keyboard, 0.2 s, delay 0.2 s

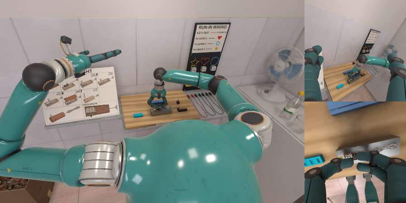R 63 663 806, 0 100 1, 100 0 8, 4, tips 0 -12 130, 12 10 131, -12 10 131. L -175 244 590, 45 7 89, 86 -29 -41, 126, tips 0 75 145, 12 -74 147, -12 -74 147. Base. Camera 731, 3 61 79, 100 -5 0

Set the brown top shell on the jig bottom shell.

R> d6 r5 w1 i2 q4 z10 thumb 0 -7 0 index 0 8 0 middle 0 8 1
